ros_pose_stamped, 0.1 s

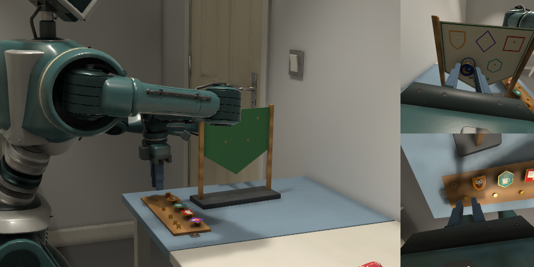R 327 58 59, 5 2 -100, -4 -100 -2, 21. L 586 50 171, -2 -100 0, -99 2 -16, 32. Base. Camera -292 -1390 522, 45 87 -20, 89 -46 1
right_pose: {position: {x: 0.3273, y: 0.0579, z: 0.0592}, orientation: {x: -0.999, y: 0.023, z: -0.026, w: 0.011}}
right_gripper: {position: 0.0207}
left_pose: {position: {x: 0.5861, y: 0.0498, z: 0.1711}, orientation: {x: 0.455, y: -0.542, z: 0.534, w: 0.463}}
left_gripper: {position: 0.0323}
base: {forward: 0.0000, left: 0.0000, turn_left: 0.000}

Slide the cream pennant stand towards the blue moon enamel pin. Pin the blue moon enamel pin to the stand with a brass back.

right_pose: {position: {x: 0.3235, y: 0.0610, z: 0.0532}, orientation: {x: -0.998, y: 0.055, z: -0.004, w: -0.001}}
left_pose: {position: {x: 0.5859, y: 0.0495, z: 0.1712}, orientation: {x: 0.455, y: -0.542, z: 0.534, w: 0.463}}
left_gripper: {position: 0.0005}
base: {forward: 0.0000, left: 0.0001, turn_left: 0.000}
